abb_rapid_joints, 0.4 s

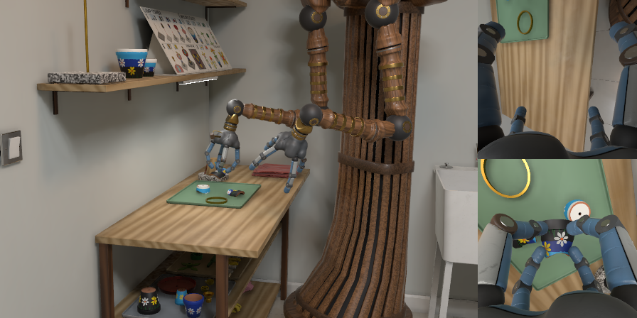R joints 14 -11 -3 112 -3 -87 99, 512 -326 929, 24 -8 -97, -34 -94 -1, 54, tips 0 -34 177, 34 0 176, 4 39 179, -39 -4 178. L joints -34 -15 37 117 46 -94 7, 476 146 1012, 14 -60 -79, -99 -5 -13, 195, tips 0 110 179, 110 0 179, 0 -110 179, -110 0 179. Torso joints 632. Base. Camera 1568 2061 1459, -43 -88 -18, -90 43 1
T_ROB_R: MoveAbsJ [13.9,-11.2,-3.4,112.4,-2.6,-86.5,99.2], vmax, fine, tool0;
T_ROB_R: g_MoveTo 53.8;
T_ROB_R: Set_thumb [0.0,-34.3,176.8];
T_ROB_R: Set_index [33.7,-0.1,176.3];
T_ROB_R: Set_middle [3.6,39.1,178.5];
T_ROB_R: Set_ring [-39.0,-3.9,178.5];
T_ROB_L: MoveAbsJ [-33.9,-14.8,37.1,117.1,46.0,-93.9,6.7], vmax, fine, tool0;
T_ROB_L: g_MoveTo 195.4;
T_ROB_L: Set_thumb [0.0,109.8,178.8];
T_ROB_L: Set_index [109.8,0.0,178.8];
T_ROB_L: Set_middle [0.0,-109.9,178.8];
T_ROB_L: Set_ring [-109.8,0.0,178.8];
Set_torso [631.9];
Set_base [0.0,0.0,0.0];

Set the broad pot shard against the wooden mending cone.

T_ROB_R: MoveAbsJ [16.4,3.3,1.5,98.1,-16.1,-105.0,83.3], vmax, fine, tool0;
T_ROB_R: g_MoveTo 38.9;
T_ROB_R: Set_thumb [0.0,-34.2,176.8];
T_ROB_R: Set_index [34.0,-0.1,175.8];
T_ROB_R: Set_middle [0.2,33.2,176.6];
T_ROB_R: Set_ring [-32.9,-0.5,176.6];
T_ROB_L: MoveAbsJ [-33.9,-14.9,37.1,117.2,46.0,-93.9,6.8], vmax, fine, tool0;
Set_base [-0.1,-0.1,0.0];
